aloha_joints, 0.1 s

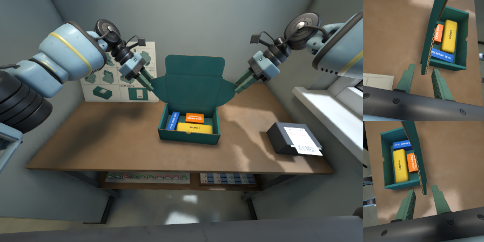R joints 134 47 -99 76 -54 74 -55, 611 -239 191, 6 54 -84, 99 -14 -2, 34. L joints 122 18 -81 43 -62 88 -72, 666 106 171, -10 -57 -81, -99 15 2, 35. Torso joints 358. Base. Head -2 49. Camera 209 -3 456, 66 -3 -75, -4 -100 0
[2.135, 0.313, -1.418, 0.752, -1.074, 1.530, -1.253, 0.32, 2.347, 0.815, -1.733, 1.329, -0.934, 1.298, -0.967, 0.31, 0.358, 0.000, 0.000, 0.000, -0.039, 0.849]

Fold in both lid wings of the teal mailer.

[2.111, 0.308, -1.421, 0.779, -1.084, 1.495, -1.240, 0.00, 2.319, 0.807, -1.735, 1.350, -0.951, 1.256, -0.960, 0.00, 0.358, 0.000, 0.000, 0.000, -0.038, 0.849]
